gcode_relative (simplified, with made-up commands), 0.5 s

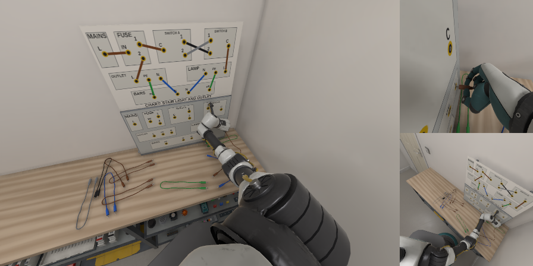R 466 -653 152, 43 -33 -84, -60 -80 1, 0, tips 15 35 106, 20 55 108, 7 45 62, -10 43 56, -22 42 51. Base. Head -43 43. Camera 51 -62 750, 53 -50 -68, -68 -73 0

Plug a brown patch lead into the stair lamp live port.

G91 G1 X-1.1 Y0.7 Z-1.4 A0.0 B0.0 C0.0 S0.0
M100 (thumb) 0.7 5.1 -3.5
M100 (index) 1.4 -4.0 -3.4
